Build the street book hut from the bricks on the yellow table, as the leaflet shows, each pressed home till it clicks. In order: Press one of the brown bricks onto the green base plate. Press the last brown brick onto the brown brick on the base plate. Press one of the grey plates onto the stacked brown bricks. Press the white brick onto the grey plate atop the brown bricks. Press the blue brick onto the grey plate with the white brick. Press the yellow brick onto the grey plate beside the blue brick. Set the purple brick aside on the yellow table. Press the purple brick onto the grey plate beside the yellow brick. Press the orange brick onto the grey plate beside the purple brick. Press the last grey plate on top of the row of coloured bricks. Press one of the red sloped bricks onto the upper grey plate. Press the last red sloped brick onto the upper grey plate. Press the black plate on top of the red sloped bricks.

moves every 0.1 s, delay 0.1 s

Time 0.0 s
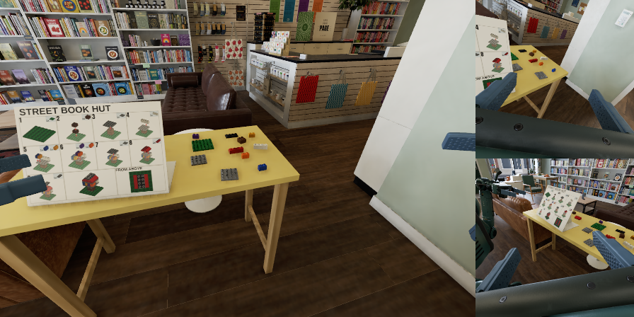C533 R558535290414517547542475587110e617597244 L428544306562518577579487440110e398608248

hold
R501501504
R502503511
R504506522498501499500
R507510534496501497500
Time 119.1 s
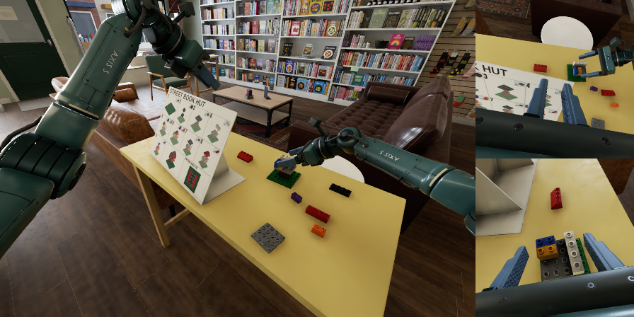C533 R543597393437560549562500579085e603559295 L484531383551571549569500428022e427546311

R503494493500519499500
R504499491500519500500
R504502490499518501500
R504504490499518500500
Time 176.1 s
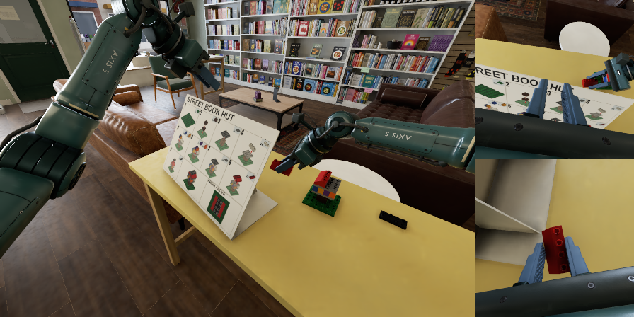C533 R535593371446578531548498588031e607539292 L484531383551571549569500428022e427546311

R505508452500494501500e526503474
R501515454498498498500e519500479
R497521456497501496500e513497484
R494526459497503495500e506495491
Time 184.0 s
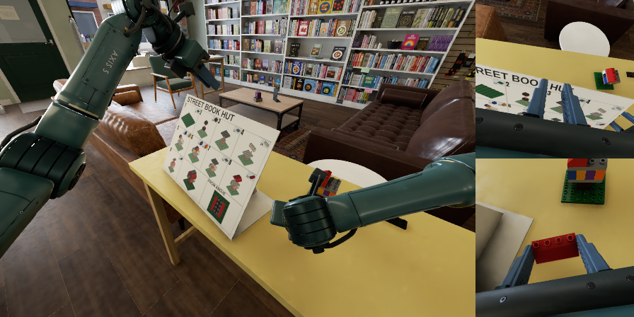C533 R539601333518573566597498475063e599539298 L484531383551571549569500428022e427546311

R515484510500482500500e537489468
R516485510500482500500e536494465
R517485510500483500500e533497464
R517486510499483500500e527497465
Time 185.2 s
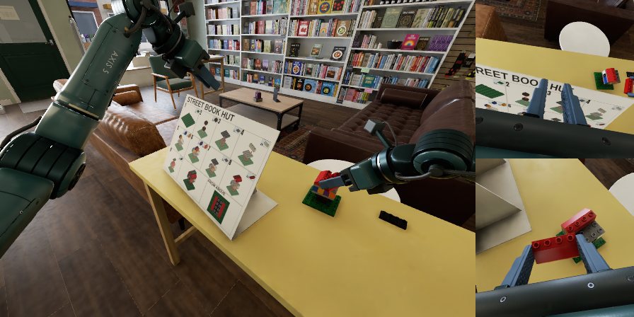C533 R563584347465574558585499553063e630536259 L484531383551571549569500428022e427546311

R521499512500482500500
R521501511501482500500
R520503511501483500500
R519507511501486500500
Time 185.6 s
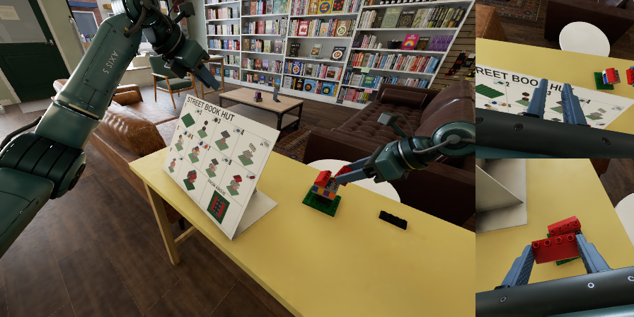C533 R573584352451573547569499573063e631538258 L484531383551571549569500428022e427546311

R514510509501491500500
R508510505500496499500e498500505
R504507502e499498502
R501503500e500500500
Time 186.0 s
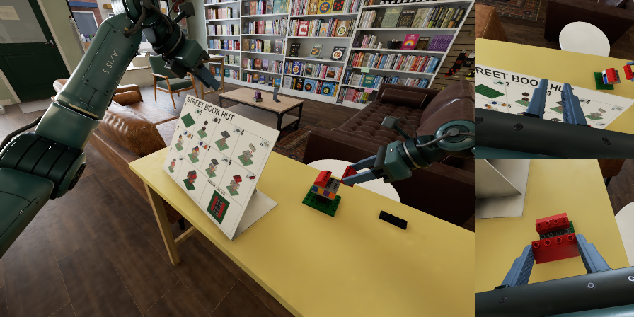C533 R578588356446574541560499580063e630540261 L484531383551571549569500428022e427546311

hold
R500500500
R500500500500499500500
hold
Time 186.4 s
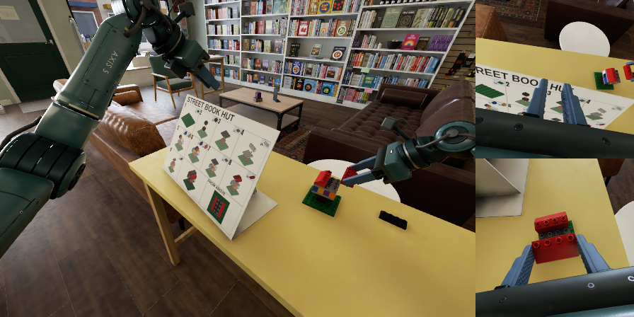C533 R578588356447574541560498580063e630539261 L484531383551571549569500428022e427546311

hold
R496501503
R492502505
R488502507
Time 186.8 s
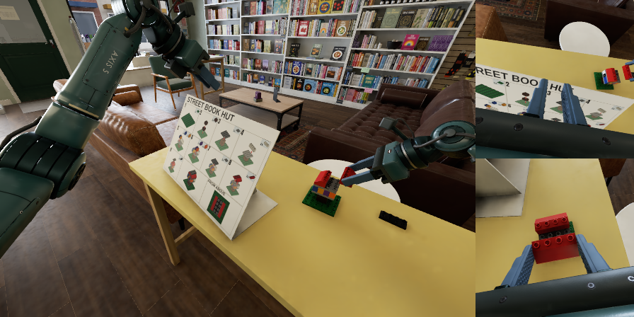C533 R577589356446574541559498581063e630539262 L484531383551571549569500428022e427546311

R487502508500500501500
R490504507
R493505504
R497506502
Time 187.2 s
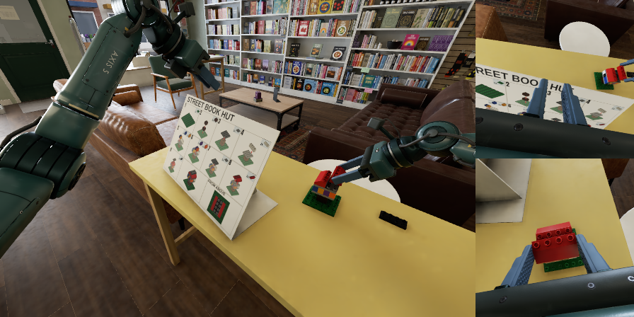C533 R573590359446573541559499581063e628539266 L484531383551571549569500428022e427546311

R499509501
R499510501
R499509501
R499508501
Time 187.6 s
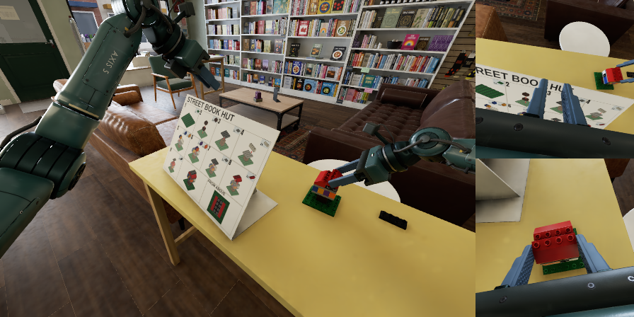C533 R572594360446573541559499581063e627540267 L484531383551571549569500428022e427546311

R500506500
R500504500
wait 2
R500508500499500499500
R500513499498500499500
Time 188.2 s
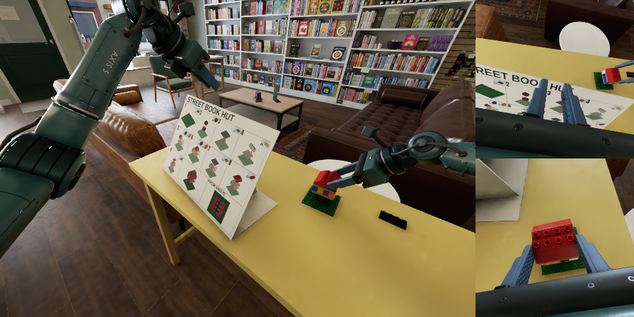C533 R572595360445573541559499581063e627541268 L484531383551571549569500428022e427546311

R500517499497500499500
R501520499496500498500
R500518499
R501517498
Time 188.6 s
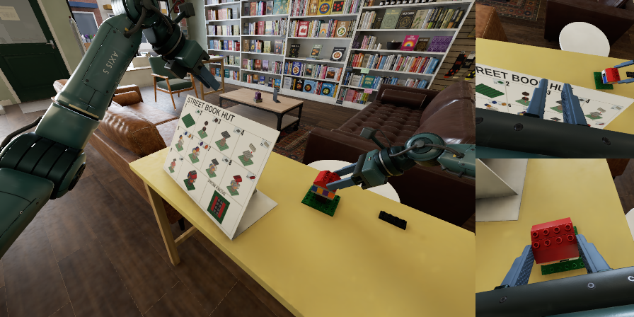C533 R572596361446573541559499581063e627542269 L484531383551571549569500428022e428546311

R500510499498500499500e499497501
R500502500500500499500
R500500500
hold
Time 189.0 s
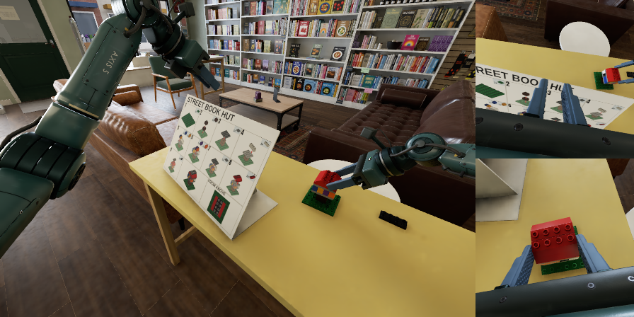C533 R572596360446573541559499581063e627541268 L484531383551571549569500428022e427546311

R500500500500500500500
hold
R500500500500499500514
hold
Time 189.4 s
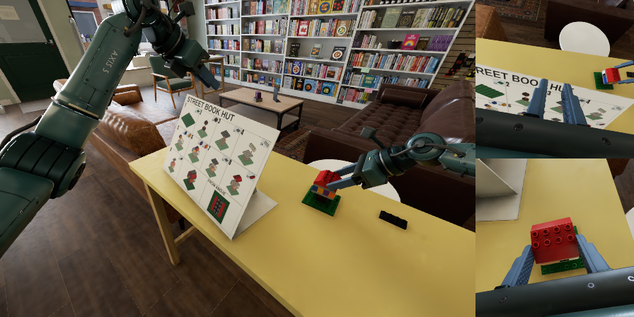C533 R571596360446573541559499581063e627540268 L484531383551571549569500428022e427546311

hold
hold
R500498500
R500493500
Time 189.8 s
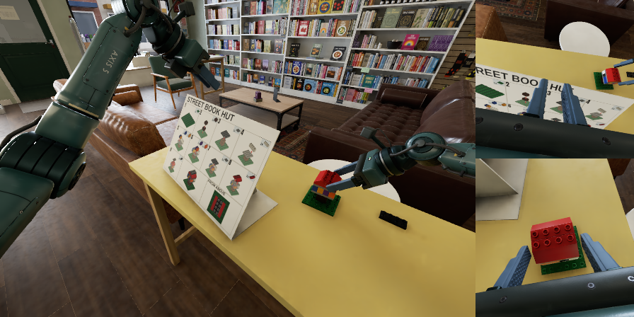C533 R572596360445574540559499581077e627541268 L484531383551571549569500428022e427546311

R502486499
R512482494500501500500
R524484489
R535496485500502500500
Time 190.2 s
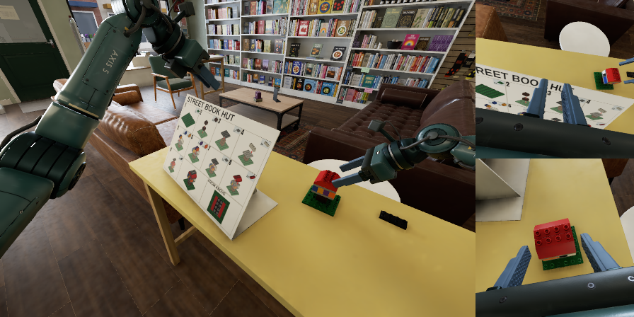C533 R575590358446574541559499580077e628539266 L484531383551571549569500428022e427546311

R541510483500502500500
R544516483500502500500
R544516484501502501500
R543516483501503501500
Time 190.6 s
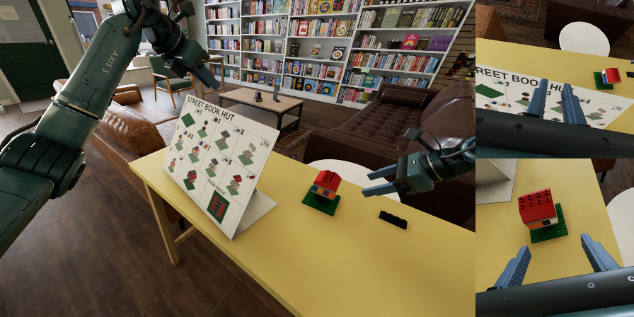C533 R593594351447573543562499579077e632543255 L484531383551571549569500428022e427546311

R541516483501503501500
R534518486
R524519490500502500500
R513517494
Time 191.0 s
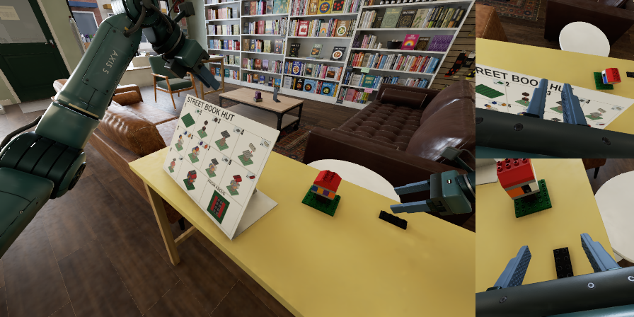C533 R610602344447572545564499577077e635546246 L484531383551571549569500428022e427546311

R505512498
R501507500
R500502500
hold
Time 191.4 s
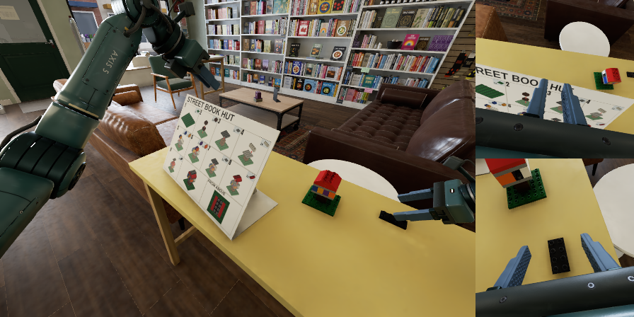C533 R612606343448572546565499576077e635547245 L484531383551571549569500428022e427546311

hold
R500504500500500500472
R500509500
R499513500
R499515500
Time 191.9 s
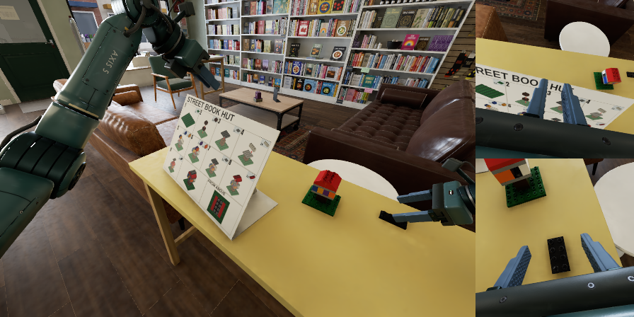C533 R612608343448572546565499576077e635547245 L484531383551571549569500428022e427546311

R500516499
R500514500500500501500e500500506
R500510500e500498506
R500506501
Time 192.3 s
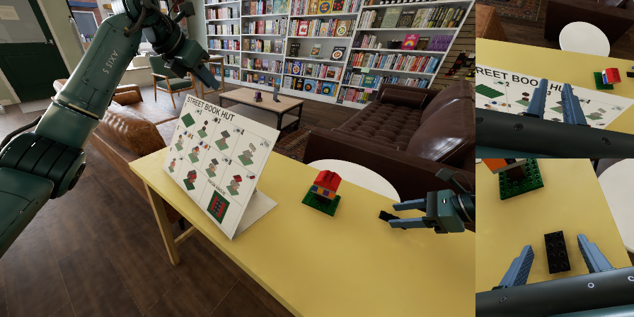C533 R612615342447572545565500576063e634548247 L484531383551571549569500428022e427546311

R500503500
hold
hold
R500500500500500500460
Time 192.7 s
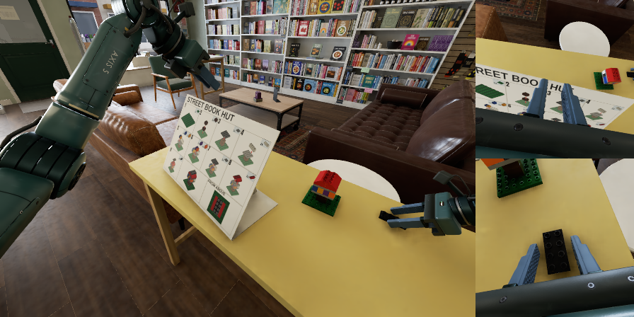C533 R612616342447572546565499576049e634548248 L484531383551571549569500428022e427546311

R500500500500500500460
R500500500500500500460
R500500500500500500465
hold
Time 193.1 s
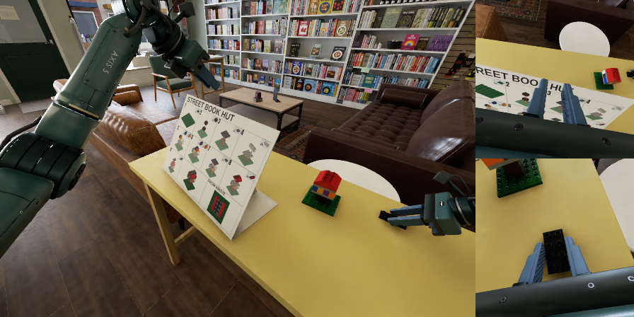C533 R612616342447572546565499576031e634548248 L484531383551571549569500428022e427546311

hold
R500496500
R499489500
R495482505500503500500
R489478514500509500500
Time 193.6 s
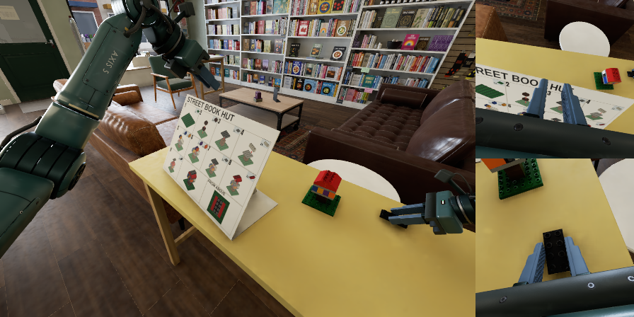C533 R612614342447572546565499576031e634548247 L484531383551571549569500428022e427546311

R484480519500514500500
R483486519500517500500
R483490519500519501500
R482490518501519501500
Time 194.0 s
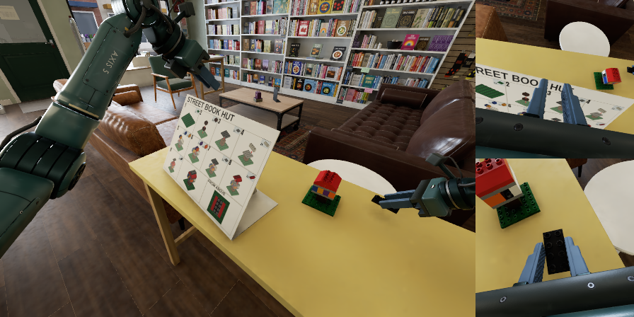C533 R606606350457572555578499562031e635546247 L484531383551571549569500428022e427546311

R482490516501519500500
R482488513501519500500
R483485509500519501500
R485482503500519501500
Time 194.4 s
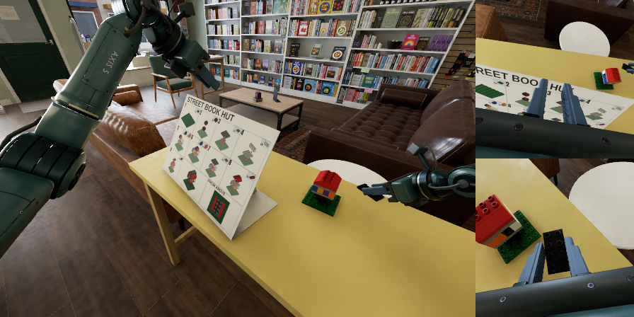C533 R598601357474570566593498538031e634543251 L484531383551571549569500428022e427546311

R487480498501519500500
R488480495501519500500
R487481493500519500500
R486482493500519500500
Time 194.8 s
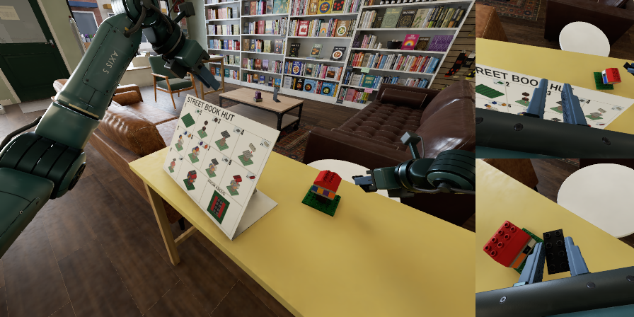C533 R591592357494569572599499510031e633540254 L484531383551571549569500428022e427546311

R483485494500519500500
R480489496499519500500
R479492499499519500500
R478495501499519501500
